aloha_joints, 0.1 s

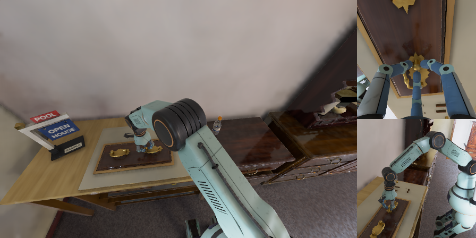R joints -37 47 77 -6 50 80, 462 364 61, -1 0 -100, 78 -63 0, 21, tips 0 -19 147, 17 9 147, -16 10 147. Torso joints 273. Base. Camera 53 202 724, 69 -7 -72, -10 -99 0
[-0.644, 0.826, 1.343, -0.106, 0.871, 1.388, 0.15, 0.000, -0.019, 0.147, 0.017, 0.009, 0.147, -0.016, 0.010, 0.147, 0.273, 0.000, 0.000, 0.000]

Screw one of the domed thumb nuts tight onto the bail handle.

[-0.644, 0.832, 1.344, -0.106, 0.864, 1.342, 0.13, 0.000, -0.016, 0.147, 0.015, 0.008, 0.147, -0.014, 0.008, 0.147, 0.273, 0.000, 0.000, 0.000]
